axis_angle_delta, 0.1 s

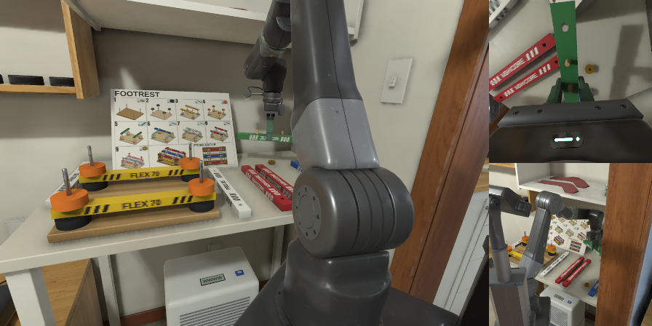R 417 -418 125, 0 -1 -100, 48 -88 1, 29. Base. Camera 12 324 286, 54 -79 -30, -82 -58 4

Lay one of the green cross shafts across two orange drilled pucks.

position: -1.9 5.1 0.7; rotation: 0.07 0.02 -1.00 10.0; gripper: 0.1
base: 0.0 0.0 0.0
